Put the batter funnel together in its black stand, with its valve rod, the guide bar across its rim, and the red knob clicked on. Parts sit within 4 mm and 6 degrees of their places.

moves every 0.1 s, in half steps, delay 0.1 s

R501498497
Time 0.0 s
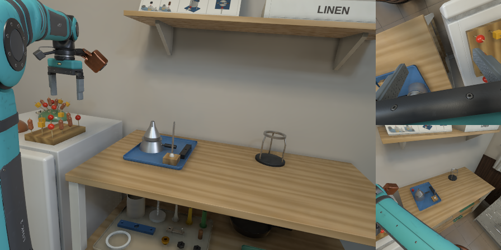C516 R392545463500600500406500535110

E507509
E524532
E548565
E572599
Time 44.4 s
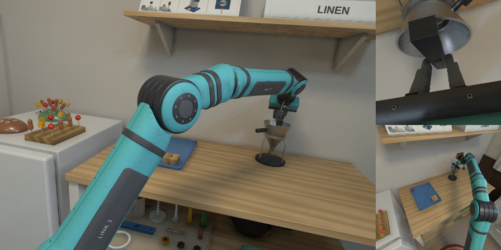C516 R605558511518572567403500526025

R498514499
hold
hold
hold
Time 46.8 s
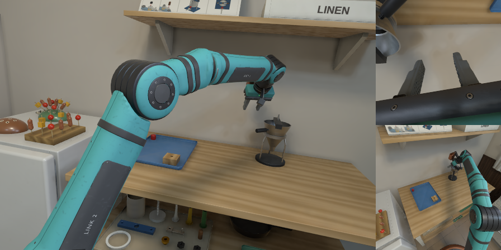C516 R567552514494578563401501488049

R352536546498466502500
R353538547498466502500
R353540545498466501500
R354544545499466502503
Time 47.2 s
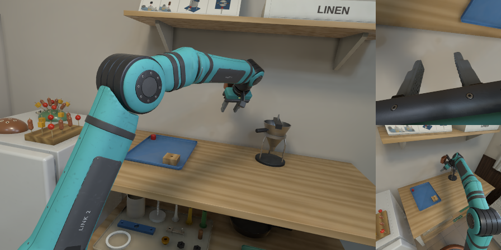C516 R544558521482579559405501470052

R354546545499466504500
R355546546500466504500
R355548545500466504500
R357548544503466504503
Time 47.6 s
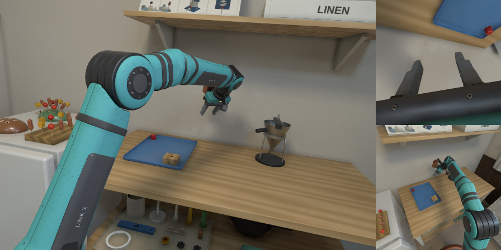C516 R521565529470579554412499453055

R358550544503466504500
R359552544504466505500
R360554544504466505500
R360556544506466505500
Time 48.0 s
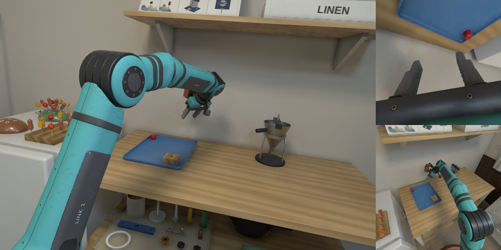C516 R499574536459577549422498437058

R360556544506464505500
R366558542507462507500
R381554538507464507500
R402550531507466508500
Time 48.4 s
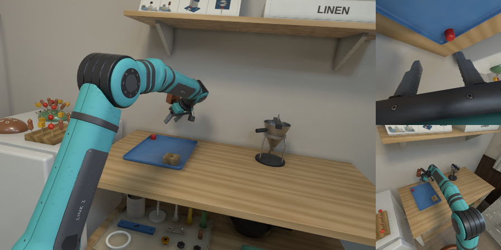C516 R477583543448574542436499423058

R428540522508472507500
R451528513506478505500
R471516507
hold
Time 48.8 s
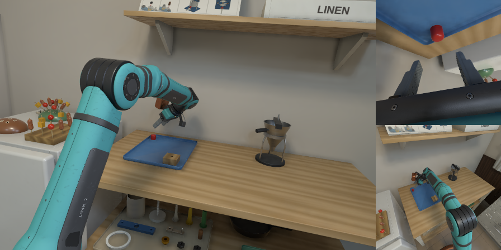C516 R465590547440571536448500414058

hold
hold
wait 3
R502498496
hold
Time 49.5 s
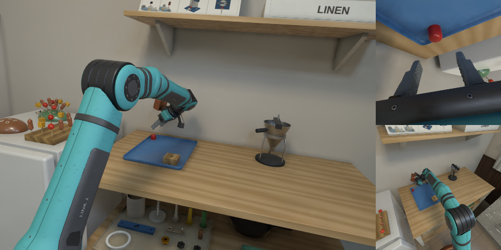C516 R464591547439571536450500414058

hold
hold
hold
R490514503500498500495
R482534508500498500490
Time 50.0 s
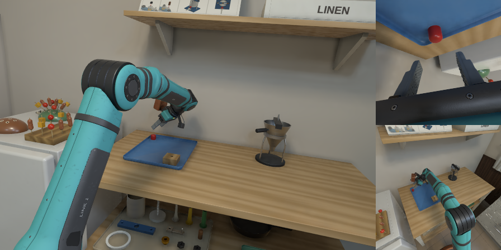C516 R465591547439571536450500414053

R475550512
R475554512500500500496
R480550509
R485546506
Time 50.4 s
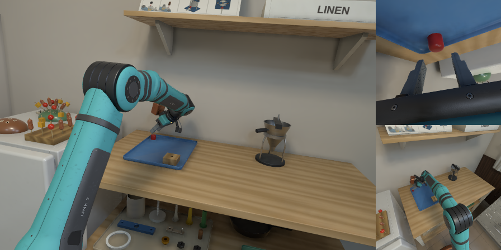C516 R461599549439571535450500413044

R490540503
R492534502
R496522500
R497510499500500500497
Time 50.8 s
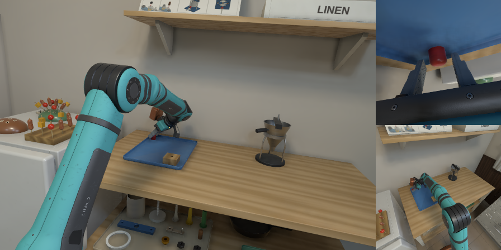C516 R459606550439571535450500413044

hold
hold
hold
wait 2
R499498498500500500460
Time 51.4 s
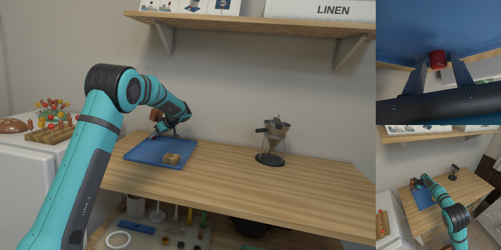C516 R459606550439571535450500413041

hold
hold
hold
R501484497
R503460498501502502500
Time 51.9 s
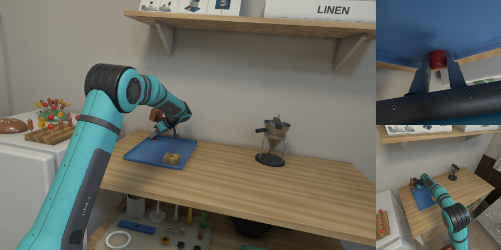C516 R459606550439571535450500413027

R519438493501508502500
R541426488502520499500
R571424479502530499500
R596426473500536500500
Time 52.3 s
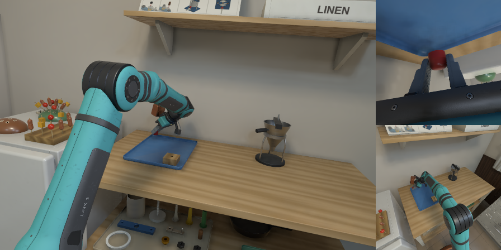C516 R465596549442571540443500418027

R615428469500536500500
R626430467500536500500
R629432464500534500500
R630434463501534499500
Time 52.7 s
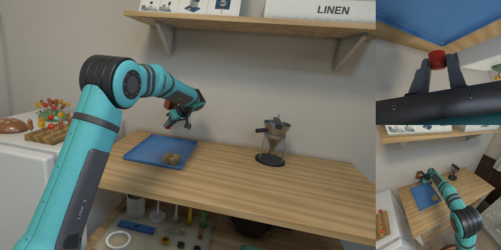C516 R484585544450570551428499430027

R631438463501532499500
R632440462500532497500
R633438463498530499500
R633440462500530500500
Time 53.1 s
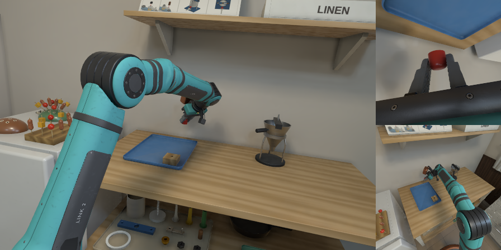C516 R505576538460571559417500444027

R634442463500530500500
R634442463500530500500
R632442462501530498500
R634444463501530498500
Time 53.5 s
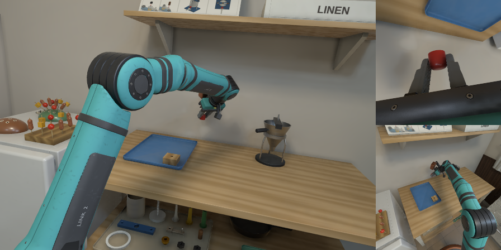C516 R526567533470570564409499458027

R635446461501530498500
R635446461500530500500
R636448460500530500500
R635448459500532500500
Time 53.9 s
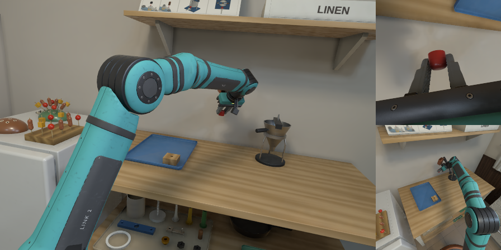C516 R548559527480570568404499473027

R635450461501532498500
R636452462500532498500
R638452460500532498500
R639456461500532498500
